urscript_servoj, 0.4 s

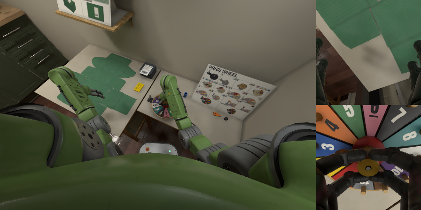R joints -24 2 24 83 124 142 43, 462 -27 70, 1 -1 -100, -27 96 -1, 1, tips 18 -9 130, 18 8 129, -18 6 130, -18 -6 130. L joints 42 -12 69 52 125 141 -147, 399 486 146, 0 0 -100, 64 -77 0, 126, tips 18 74 147, 18 -74 147, -18 -74 147, -18 74 147. Torso joints 728. Base. Camera 96 7 793, 43 3 -90, 8 -100 0
servoj([-0.4252, 0.0422, 0.4228, 1.4561, 2.1680, 2.4712, 0.7565]) # right
rq_move(252) # right
set_thumb([0.018, -0.009, 0.130]) # right
set_index([0.018, 0.008, 0.129]) # right
set_middle([-0.018, 0.006, 0.130]) # right
set_ring([-0.018, -0.006, 0.130]) # right
servoj([0.7369, -0.2048, 1.2113, 0.9097, 2.1844, 2.4672, -2.5690]) # left
rq_move(0) # left
set_thumb([0.018, 0.074, 0.147]) # left
set_index([0.018, -0.074, 0.147]) # left
set_middle([-0.018, -0.074, 0.147]) # left
set_ring([-0.018, 0.074, 0.147]) # left
set_torso([0.728])
set_base([0.000, 0.000, 0.0000])

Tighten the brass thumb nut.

servoj([-0.4245, 0.0977, 0.3063, 1.5365, 2.1298, 2.5253, 1.6182]) # right
rq_move(255) # right
set_thumb([0.018, -0.002, 0.126]) # right
set_index([0.018, -0.001, 0.124]) # right
set_middle([-0.018, -0.006, 0.123]) # right
set_ring([-0.018, 0.005, 0.123]) # right
servoj([0.7382, -0.2059, 1.2119, 0.9103, 2.1849, 2.4673, -2.5701]) # left
set_base([0.000, 0.000, 0.0002])
